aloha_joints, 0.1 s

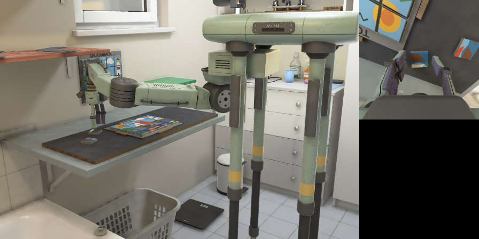R joints -52 96 82 89 -96 -98 126, 776 68 65, -1 0 -100, -28 96 0, 59. Torso joints 617. Base. Camera -276 1239 490, 46 -85 -26, -88 -47 -2
[-0.903, 1.677, 1.436, 1.548, -1.682, -1.714, 2.203, 0.49, 0.617, 0.000, 0.000, 0.000]

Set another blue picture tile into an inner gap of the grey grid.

[-0.888, 1.664, 1.447, 1.505, -1.660, -1.699, 2.190, 0.49, 0.617, 0.000, 0.000, 0.000]
